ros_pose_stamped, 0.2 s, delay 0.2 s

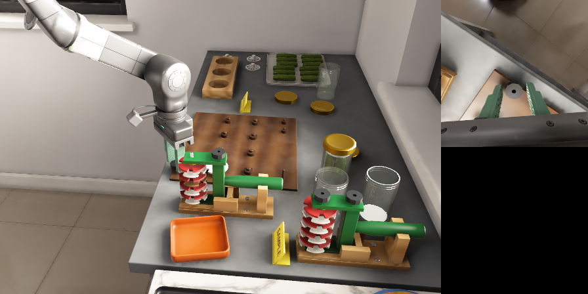R 599 -202 26, 0 0 -100, 35 94 0, 38. Base. Camera 28 -770 596, 67 50 -55, 60 -80 -1
pose: {position: {x: 0.5994, y: -0.2020, z: 0.0255}, orientation: {x: -0.176, y: -0.984, z: 0.000, w: 0.001}}
gripper: {position: 0.0383}
base: {forward: 0.0000, left: 0.0000, turn_left: 0.000}

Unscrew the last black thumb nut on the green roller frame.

pose: {position: {x: 0.5976, y: -0.2070, z: 0.0877}, orientation: {x: -0.413, y: -0.911, z: -0.001, w: 0.002}}
base: {forward: -0.0001, left: 0.0000, turn_left: 0.000}
